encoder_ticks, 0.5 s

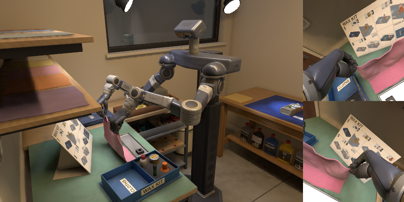R joints 41 50 -43 93 41 -88 17, 570 -223 1020, -2 20 -98, 100 6 0, 0, tips 15 42 125, 25 47 125, 7 48 126, -10 43 56, -22 42 51. L joints 22 81 -83 86 53 -71 62, 577 8 1020, -2 -13 -99, -99 12 0, 0, tips 15 -48 122, 23 -54 126, 6 -52 125, -10 -43 56, -22 -42 51. Torso joints 618. Base. Camera 955 988 1576, -49 -80 -35, -85 53 -3
2513,2613,1561,3103,2517,1051,2246,0,15,42,125,25,47,125,7,48,126,-10,43,56,-22,42,51,2294,2970,1105,3023,2646,1245,2754,0,15,-48,122,23,-54,126,6,-52,125,-10,-43,56,-22,-42,51,618,0,0,2048

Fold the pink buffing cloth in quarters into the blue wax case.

2479,2612,1558,3003,2501,1133,2211,0,18,68,113,19,35,119,4,34,118,-11,42,56,-21,41,51,2262,2935,1096,2918,2629,1311,2703,0,18,-65,114,21,-41,120,5,-41,118,-10,-44,56,-22,-42,51,617,0,0,2048
